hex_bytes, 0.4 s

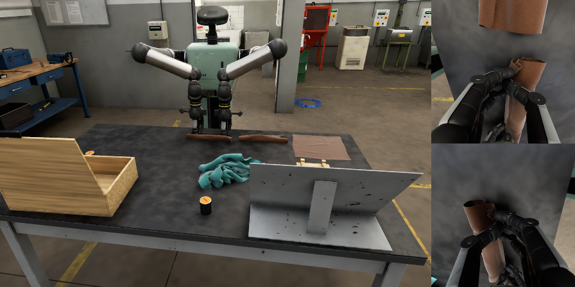R -119 641 1373, 0 100 -6, 20 6 98, 0, tips 0 -8 145, 23 -6 142, 0 8 148, -23 -3 145. L 32 643 1348, -1 100 -4, -19 -4 -98, 0, tips 0 8 144, 23 9 141, 0 -8 149, -23 3 144. Base. Camera 666, -1 46 89, 100 3 0

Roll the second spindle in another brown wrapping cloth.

8088907B7800800800BA58005F689280099083D8009B483A8009A983A8007727C3800800800B26800A3089180064984680062E83F80062283C800800800
